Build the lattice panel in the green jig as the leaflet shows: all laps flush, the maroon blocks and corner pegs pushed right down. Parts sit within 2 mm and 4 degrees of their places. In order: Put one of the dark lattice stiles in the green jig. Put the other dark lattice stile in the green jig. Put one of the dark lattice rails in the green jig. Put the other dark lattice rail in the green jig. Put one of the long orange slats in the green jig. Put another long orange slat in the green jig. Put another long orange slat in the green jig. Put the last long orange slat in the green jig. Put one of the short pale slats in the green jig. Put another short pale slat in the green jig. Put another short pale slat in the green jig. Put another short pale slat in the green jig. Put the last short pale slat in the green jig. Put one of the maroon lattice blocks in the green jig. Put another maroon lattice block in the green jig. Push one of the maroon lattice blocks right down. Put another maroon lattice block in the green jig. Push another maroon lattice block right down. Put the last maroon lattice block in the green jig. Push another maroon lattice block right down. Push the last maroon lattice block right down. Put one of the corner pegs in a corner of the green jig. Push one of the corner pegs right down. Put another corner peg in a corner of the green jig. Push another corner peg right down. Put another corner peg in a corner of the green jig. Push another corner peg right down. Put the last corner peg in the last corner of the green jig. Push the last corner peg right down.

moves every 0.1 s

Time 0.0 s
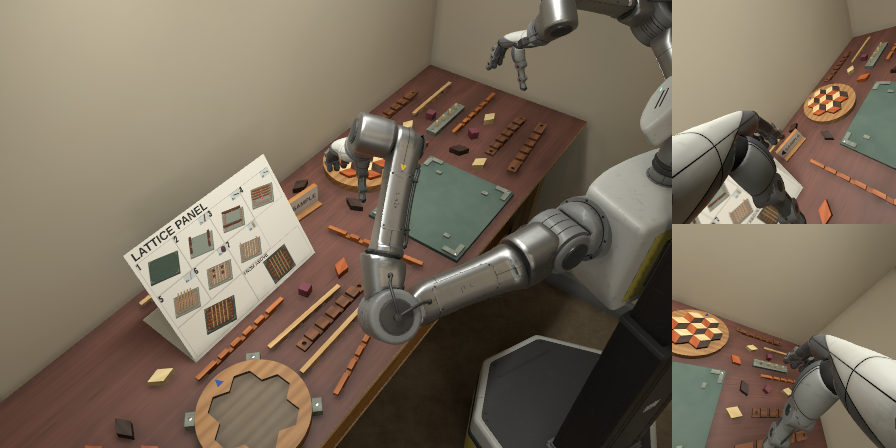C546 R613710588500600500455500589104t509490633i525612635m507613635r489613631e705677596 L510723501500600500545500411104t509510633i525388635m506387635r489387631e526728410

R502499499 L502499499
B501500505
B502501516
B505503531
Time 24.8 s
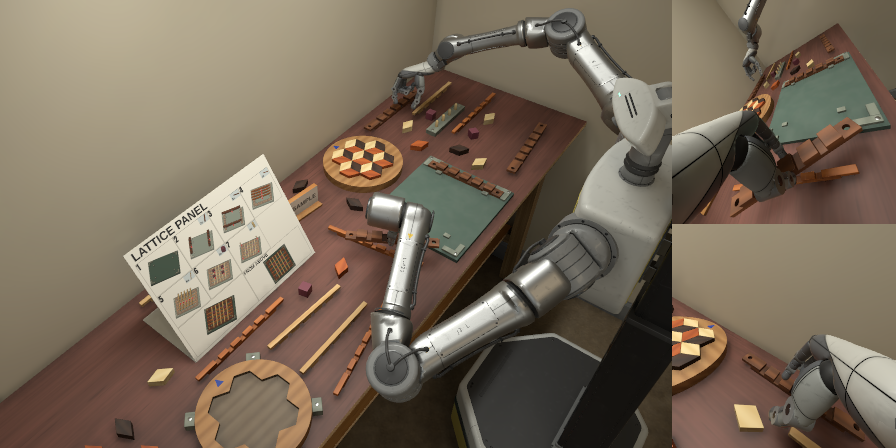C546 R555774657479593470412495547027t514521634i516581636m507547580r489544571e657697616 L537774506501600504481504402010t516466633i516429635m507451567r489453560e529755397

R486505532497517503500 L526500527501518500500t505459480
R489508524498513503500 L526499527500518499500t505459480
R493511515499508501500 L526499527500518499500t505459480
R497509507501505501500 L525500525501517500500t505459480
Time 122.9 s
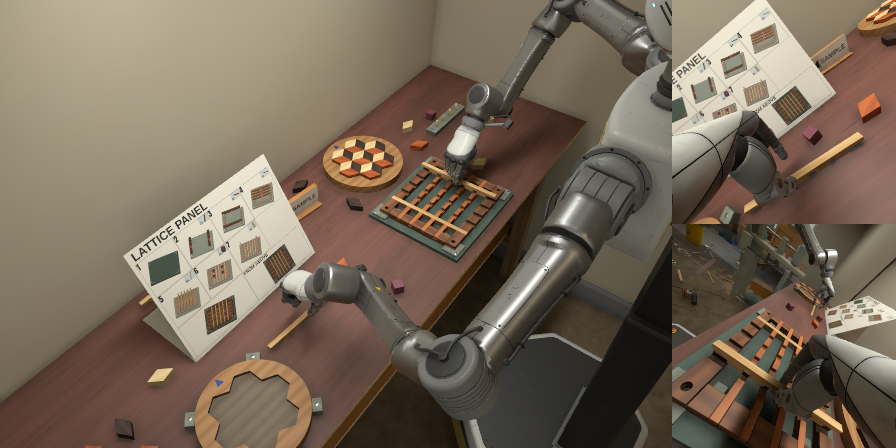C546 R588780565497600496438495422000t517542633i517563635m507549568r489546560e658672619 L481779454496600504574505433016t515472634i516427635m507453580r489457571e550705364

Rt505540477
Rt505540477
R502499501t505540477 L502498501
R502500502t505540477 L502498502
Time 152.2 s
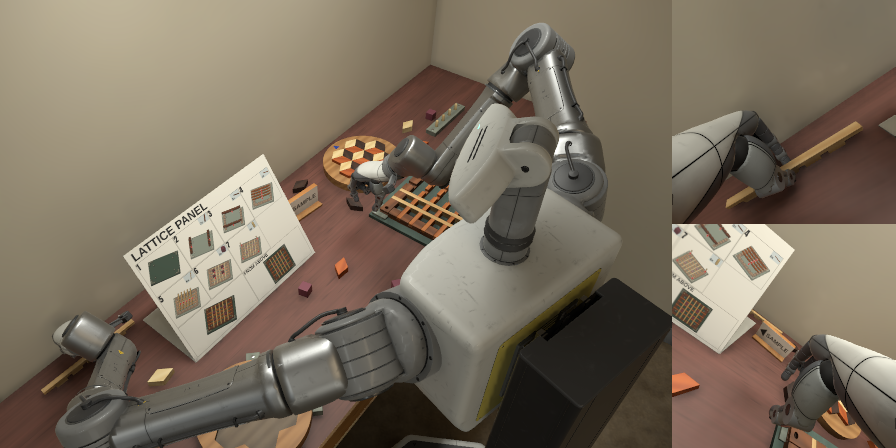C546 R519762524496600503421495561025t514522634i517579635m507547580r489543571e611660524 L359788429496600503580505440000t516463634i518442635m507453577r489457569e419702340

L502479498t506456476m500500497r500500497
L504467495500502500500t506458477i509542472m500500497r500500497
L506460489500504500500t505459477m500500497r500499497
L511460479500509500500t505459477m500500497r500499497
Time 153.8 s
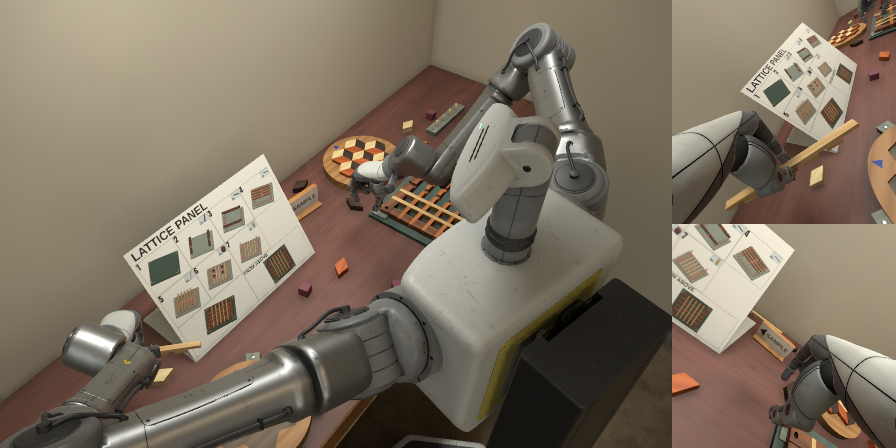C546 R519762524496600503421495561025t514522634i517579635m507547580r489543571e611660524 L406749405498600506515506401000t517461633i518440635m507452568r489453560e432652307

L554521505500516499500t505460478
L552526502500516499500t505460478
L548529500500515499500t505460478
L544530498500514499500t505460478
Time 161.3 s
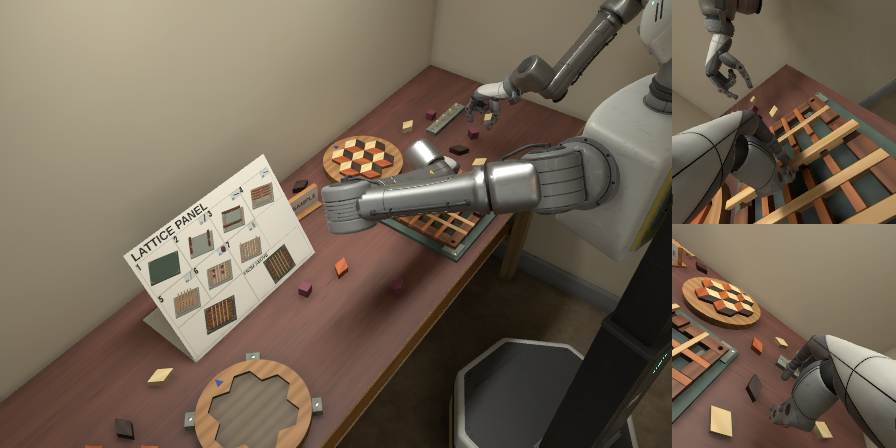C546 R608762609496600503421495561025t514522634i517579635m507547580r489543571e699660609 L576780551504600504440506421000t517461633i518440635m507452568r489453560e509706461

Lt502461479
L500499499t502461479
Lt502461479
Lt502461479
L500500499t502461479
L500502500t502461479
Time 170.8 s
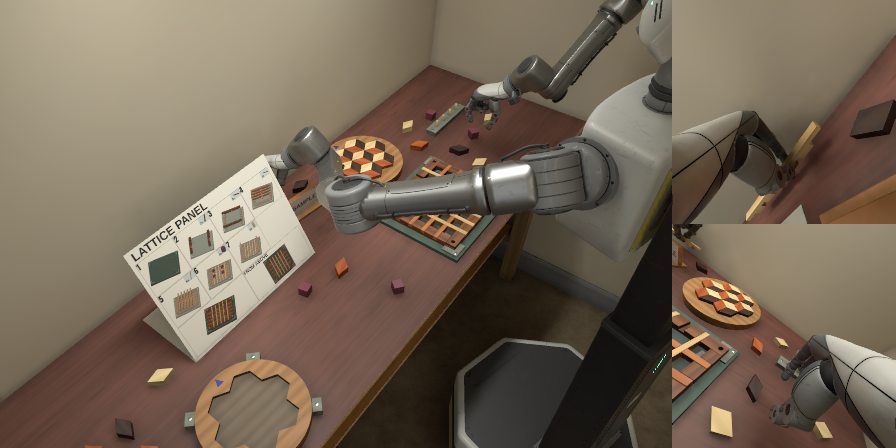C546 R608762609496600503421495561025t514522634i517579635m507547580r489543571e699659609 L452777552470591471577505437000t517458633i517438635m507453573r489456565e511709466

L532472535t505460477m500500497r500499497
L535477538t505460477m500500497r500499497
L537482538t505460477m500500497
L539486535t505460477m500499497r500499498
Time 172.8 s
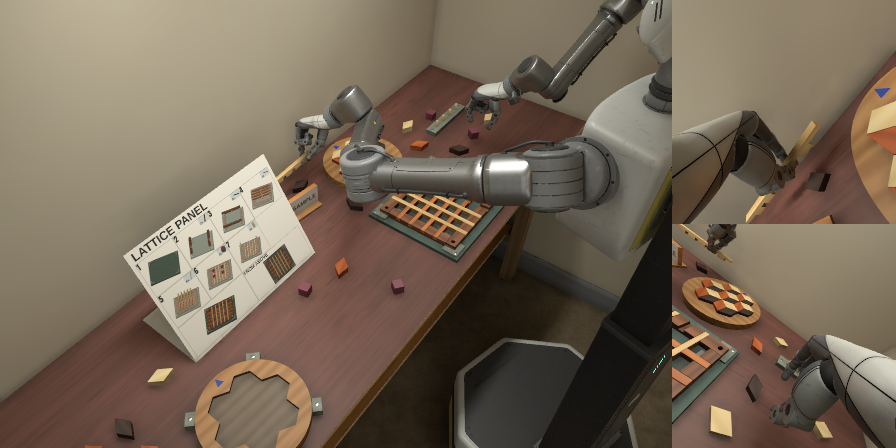C546 R608762609496600503421495562025t514522634i517579635m507547580r489543571e699659609 L478766577471591471577505437000t517458633i517437635m507452568r489453560e518707487

R501502503500503500500 L509496498500503500500t505461478
R501506508500507500500 L519493498500507500500t505461478i510544472
R502510514500512500500 L530489498500512500500t505461478
R503514518500516500500 L538487498500515501500t505461479
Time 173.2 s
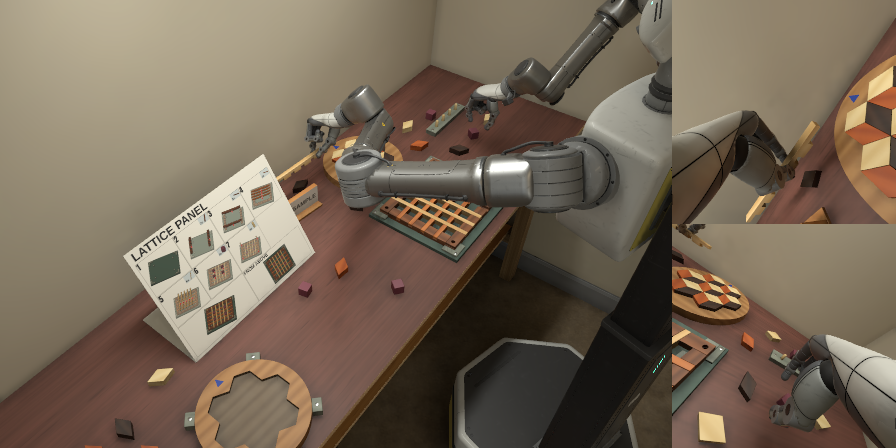C546 R608766614497600503431496572025t514522634i517579635m507547580r489543571e698662610 L488762577466591476568505427000t517458633i517437635m507452568r489453560e516706483

R504516520501518500500 L545488497500517501500t505462479
R503516522501519500500e485514502 L547491496500518500500t505461478e494497489
R504517523501519500500e482513501 L548493495499519499500t505461478
R503516521501518500500 L548494495499519500500t505461478
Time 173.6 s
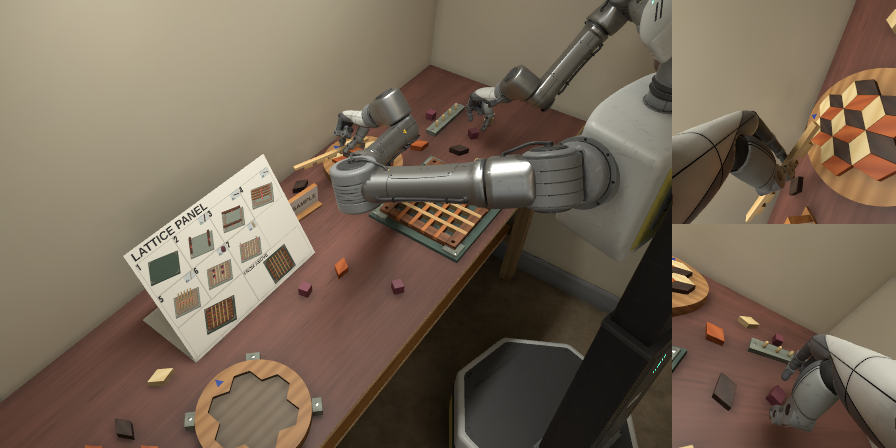C546 R610773624498600504453495588025t514522634i517579635m507547580r489543571e693668611 L508759576460591486545506411000t517458633i517437635m507452568r489453560e513705476

R503515520501517500500 L548497493500518500500t504461478
R503512516501514500500 L548499492500518500500t504461478
R502507510501510500500 L549501491499519500500t504461478
R501503504501505500500 L548503490499519500500t504461478e499503495
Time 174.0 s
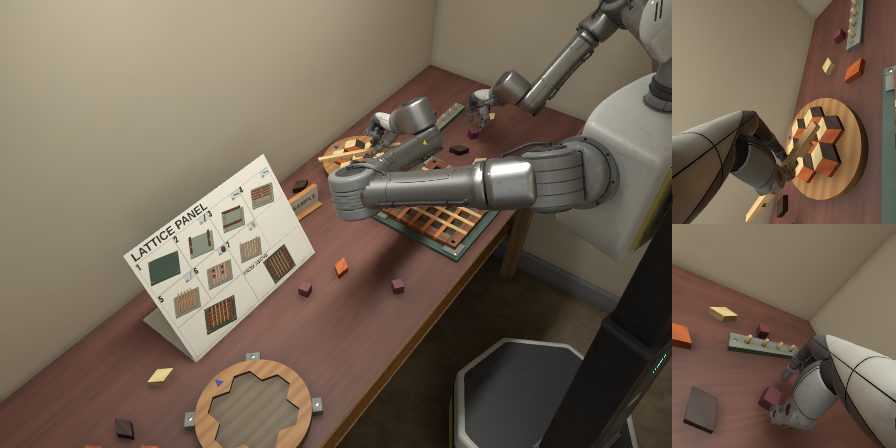C546 R611778631498600504470495595025t514522634i517579635m507547580r489543571e689673611 L529759574457590497518506402000t517458633i517437635m507452568r489453560e512707473

L547505489500519499500t504461478e500503496
L547506488500519499500t504461478e500505495
L546507486500519500500t504461478e501507496
L545509484500519500500t504461478e502508496
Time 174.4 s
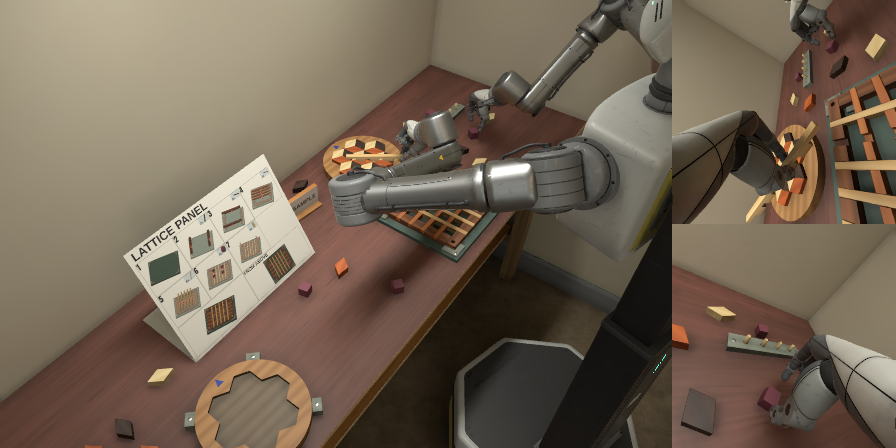C546 R611778631498600505471495595025t514522634i517579635m507547580r489543571e689674611 L549762569457590510489506401000t517458633i517437635m507452568r489453560e512709470

L544510484500518500500t504462478i510544471e502508496
L544510483500518500500t504462478e503509497
L544511481500519499500t504461478e502508496
L543511480500519499500t504461479
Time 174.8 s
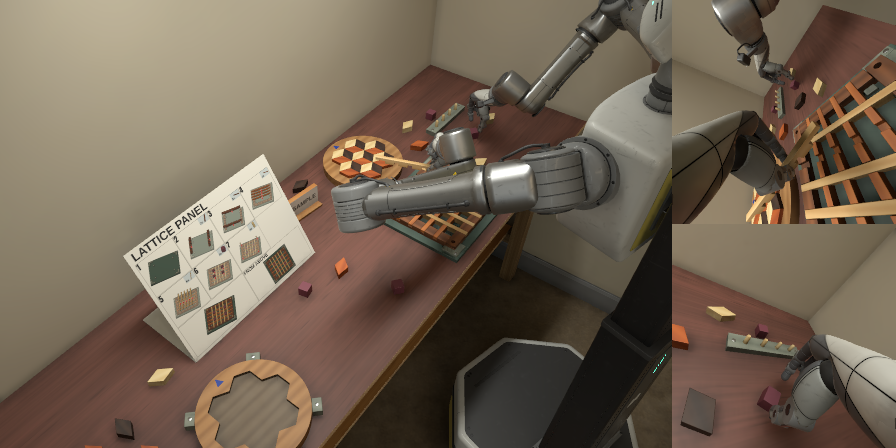C546 R611778631498600505471495595025t514522634i517579635m507547580r489543571e689674611 L569767562462590522463506407000t517458633i517437635m507452568r489453560e514713469

L541511479500519500500t504461479
L539512479500518500500t504462478
L536513479500517499500t504461478
L528515483500514499500t504461478e503507497
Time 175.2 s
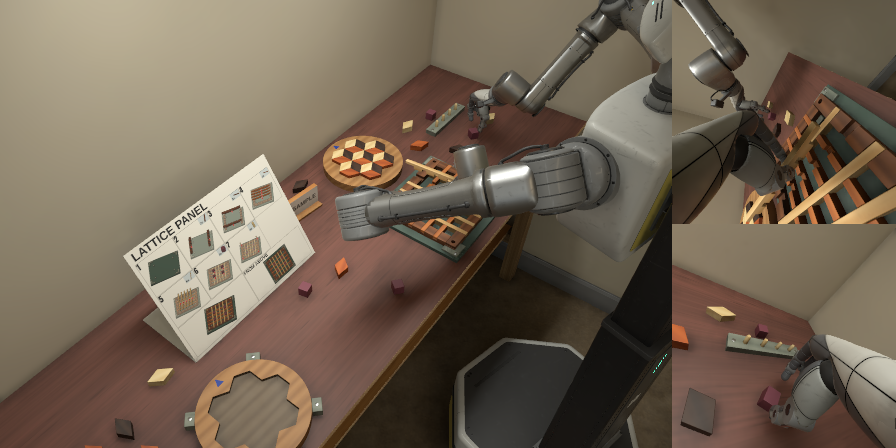C546 R611778631498600505471495595025t514522634i517579635m507547580r489543571e689674611 L585772554468590531440506420000t517458633i517437635m507452568r489453560e515718467

L519518488500509499500t504461478e504508497
L510518493500505500500t504461478
L504514497t504462478
L501509499t504462478
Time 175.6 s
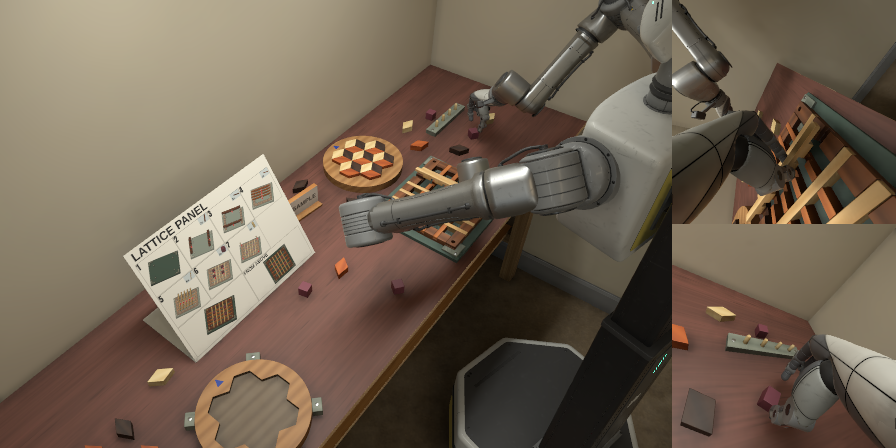C546 R611778631498600505471495595025t514522634i517579635m507547580r489543571e688673611 L589780551470590533435506425000t517458633i517437635m507452568r489453560e517722465

L500503499t504462478
Lt504462479
L500499499t504462479
Lt504462479
Lt504462479
Lt504462479
R500499499 Lt504462479
Lt504462479
Lt504462479
R500499499 Lt504462479
Lt504462479
Lt504462479
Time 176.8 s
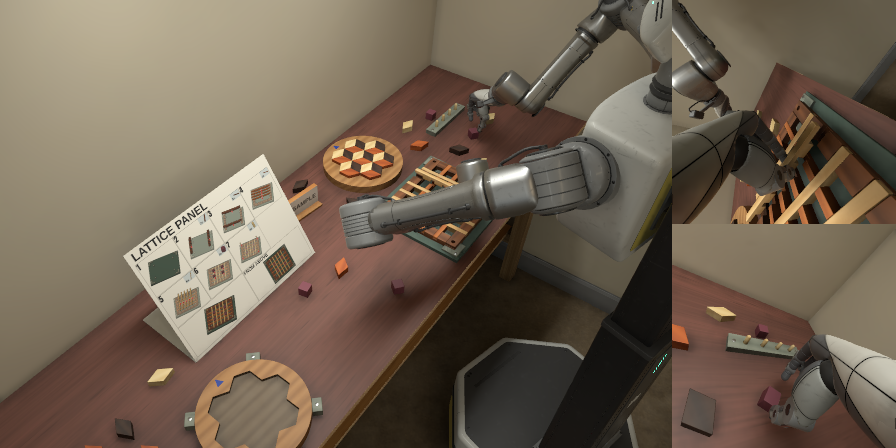C546 R610778631498600505471495595025t514522634i517579635m507547580r489543571e688674611 L589780551470590533435506425000t517458633i517437635m507452568r489453560e518723465

L500501499t504462479
L500503499501500499500t504462479
L501504499t503462479
L500504498t503462479
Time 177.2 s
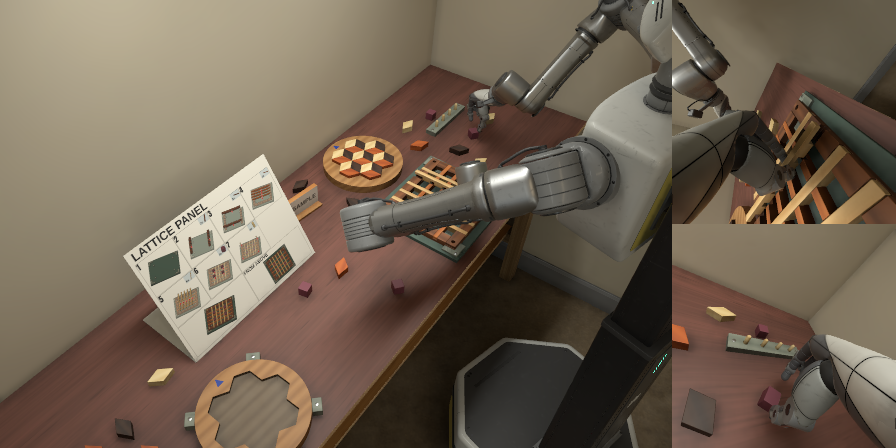C546 R610778631498600505471495595025t514522634i517579635m507547580r489543571e688674611 L589782551471590534435507425000t517458633i517437635m507452568r489453560e518724464

L500504499t503462479
L500504499t503462479
L501504499t503462479
L501504499t503462479
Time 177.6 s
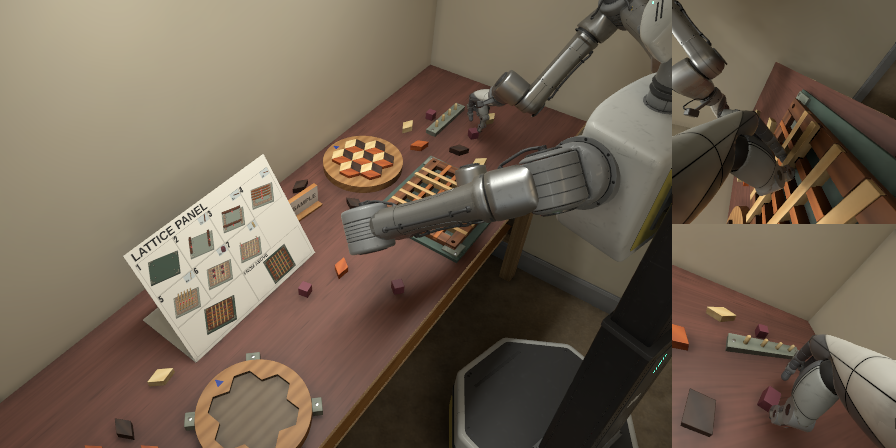C546 R610778631498600505471495595025t514522634i517579635m507547580r489543571e688674611 L589784551471590534435507425000t517458633i517437635m507452568r489453560e519725463

L500504499t503462479
L500504499t503462479
L501504499t503462480i510545471
L501503499t503462480
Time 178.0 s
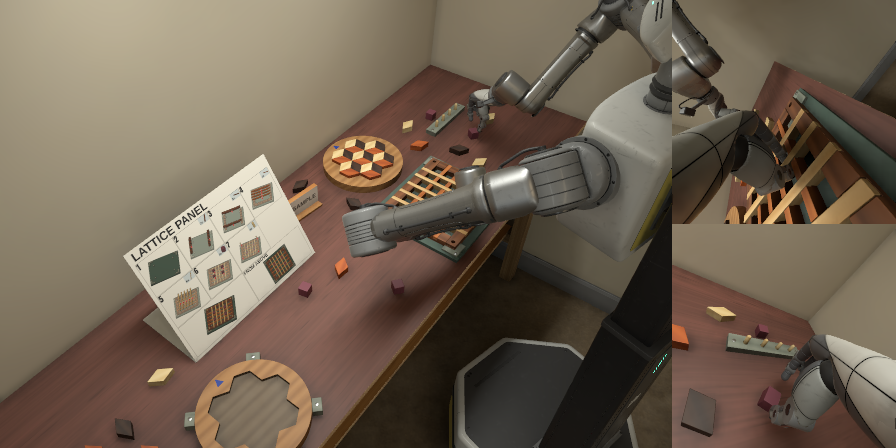C546 R610778631498600505471495595025t514522634i517579635m507547580r489543571e688674611 L589786551471590534435507425000t517458633i517437635m507452568r489453560e519726463

Lt503462479
Lt503462479
Lt503462479
Lt503462479
R500500499t500502500i499499500 Lt502470486i507536481
R500504499t501506500i500495500 L500499499t500489496i502513495
R500509499 Lt500501500i500499500
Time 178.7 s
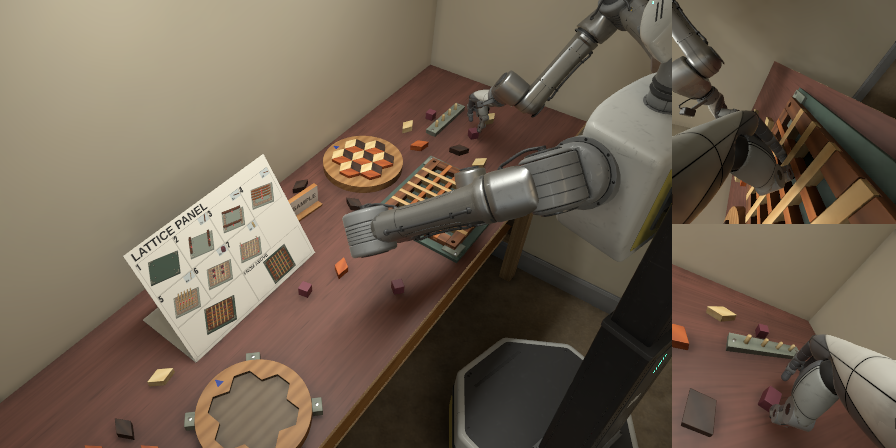C546 R610779631498600505471495595022t514524634i516578635m507547580r489543571e688674611 L589786551471590534435508425000t517459633i517437635m507452568r489453560e519727463

R500512500i500495500
R500513500500499500500t501504500i500495500e494509499 Li500499500
R500510499i500495500 Lt500500499e499497503
R500506499t501503500i500495500 L500499499t500502500i500498500
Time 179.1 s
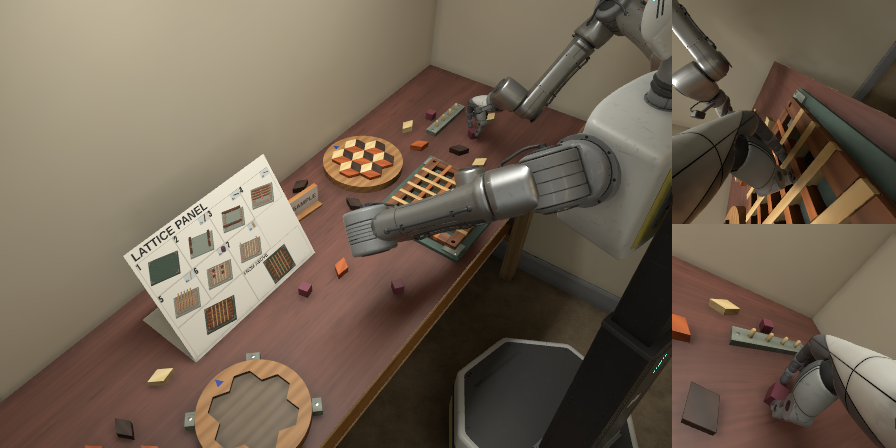C546 R610785631498600505470495595013t515530634i517572636m507547580r489543571e687678610 L589786551471590534435507425002t517461633i517434636m507452568r489453560e519726463

Rt501503500i500495500 L500496499t498508500i499494499m500501503r500501503
R500500499t501506498i501493498 L500493499t498513500i499489499m500503505r500503506
R501501499t502524492i504476491m500500497r500501498 L501490499t498513501i499488500m500501507r500503507
Rt504539483i507462481r500500497 L500485498t498510501i500490501r500502507
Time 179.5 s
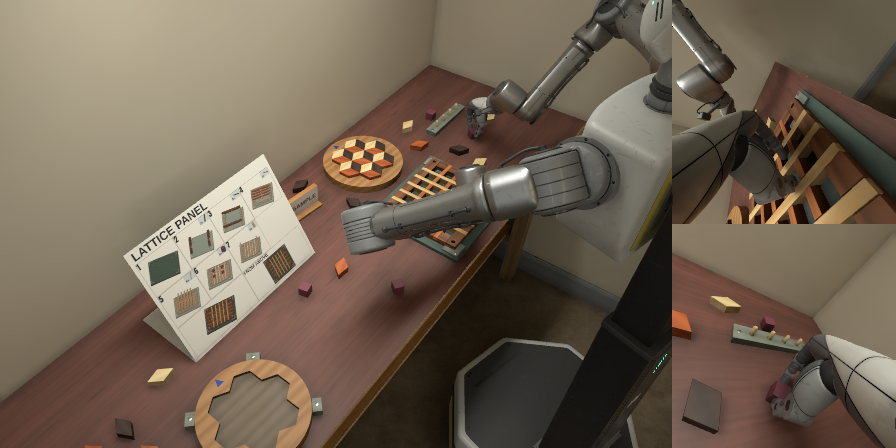C546 R610786631498600505470495595010t515531634i517569635m507547579r489543571e687679610 L589783551471590534435508425017t515472633i516424635m507454573r489456566e518725463

Rt505543479i508458477m500500496r500500497 L497480495499499499500t499506501i500496501m499499506
R500497499t505544479m500500497r500500497 L494478490498497498500i500499500m499500505r500500503
R500489499t505543478m500500497r500500497 L488483481496493495500
R500480498t505543478i508458476m500500497r500500497e499486501 L481490473494490493500
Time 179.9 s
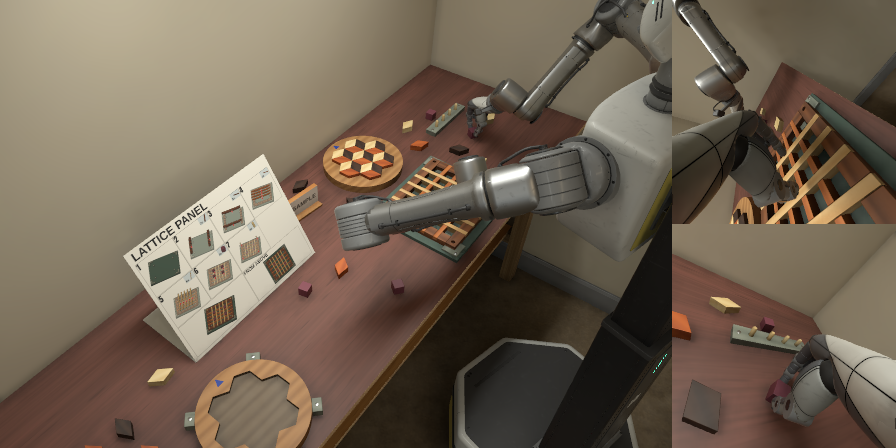C546 R610784631498600505470495595009t516533633i517569635m507547575r489544567e687678610 L586775547473592529439508421025t514478634i516420635m506453579r489456571e515719460

R498471493500499500500t505542479i508457476m500500497r500500497e500478501 L477495467494488491500
R494467487500497500500t505541479m500500497r500501497e500476500 L475498463494487490500
R487475476500494500500t505541479m500500497r500501497 L474499462494487489500
R482486466500491499500t505541479m500500497r500501497 L474499463494487489500e492478453
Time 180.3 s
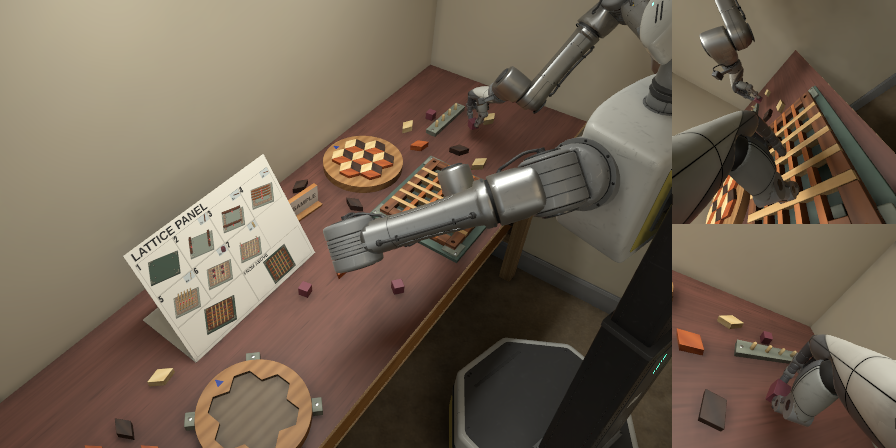C546 R607773625498600505465494594008t516534633i517569635m507547571r489544563e687670610 L576775531483597517456508410025t514478634i516420635m506453580r489456571e510714440

R478493459500489499500t505541479m500501497r500501498 L473499464494487489500e495474452
R477498454500487500500t505541479 L473500464495487489500e498473451
R477500453499487500500t505541479r500502499 L473500463496487488500e501471450
R477499454499488500500t505541479m500501499 L474499462497487488500e505469452
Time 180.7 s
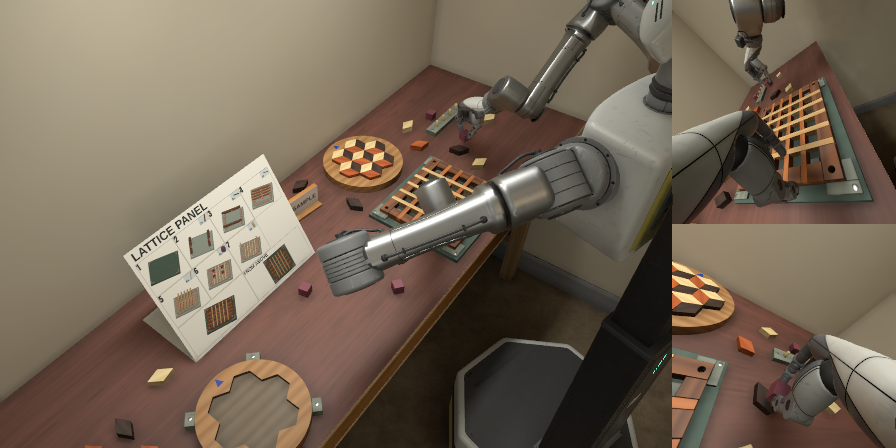C546 R597771606498600505449495586009t516534633i517569635m507548568r489546561e678670610 L564774515499600507476507403025t514478634i516420635m506453580r489456571e509702418

R476500453500488500500t505541479 L474500462497487488500
R476500453500487500500t505541479e470507494 L474500463498487488500
R477500454500487501500t505541479 L474500463499487488500
R478499455499487501500t505541479e471505492 L473500462499487488500
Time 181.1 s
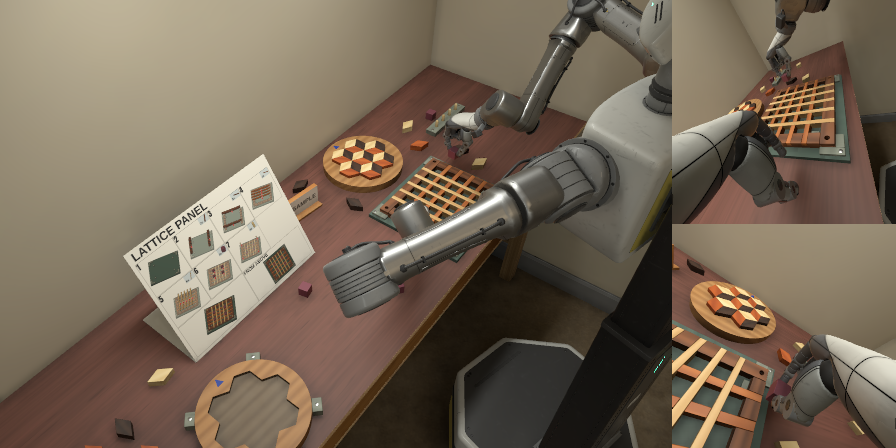C546 R586771586497600505433494574009t516534633i517569635m507549568r489547560e665673607 L553774498516599506497506400025t514478634i516420635m506453580r489456571e514687398

R479500458499489500500t505541479 L474500462500487488500
R481501462500490500500t505541479 L474502462500486488500
R487505472500492500500t505541479e480508492 L476505464501487489500
R493508484499495501500t505541479e486506494 L480506468501489490500
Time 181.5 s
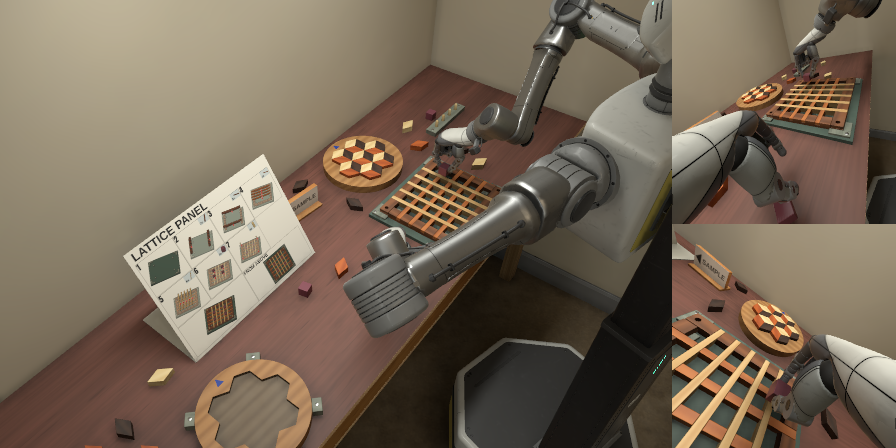C546 R578773570497600504423495563009t516534633i517569635m507549568r489547560e654676603 L542775482532594511518505402025t514478634i516420635m506454580r489456571e523678382

R498508493t505541479e494508497 L486509476501492493500
R501506499t505541479 L491511486501495496500
R501503501500500500500t505541479 L496507494
Rt505541479 L499502498500499500500
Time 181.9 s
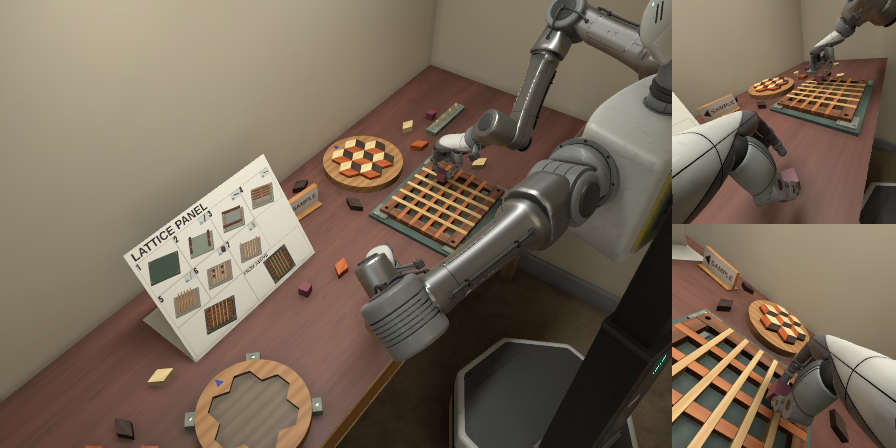C546 R577776568496600503422495562009t516534633i517569635m507549568r489547560e653678602 L537778475538591515526505404025t514478634i516420635m506453580r489456571e528681376

Rt505541479
Rt505541480
Rt505541480i509456475
Rt505541479 L502499500
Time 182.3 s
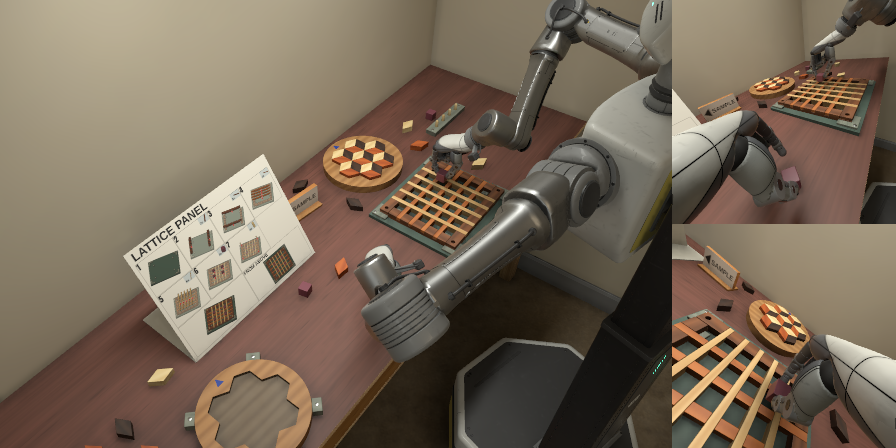C546 R576776568496600503422495562009t516534633i517569635m507549567r489547560e652678602 L537779475538591515527505404025t514478634i516420635m506454580r489456571e528681375

R502499500t505541479
Rt504541480
R502499500t504541480
Rt504541480
Rt504541480
Rt504541480
R502500500500501501500t504541480
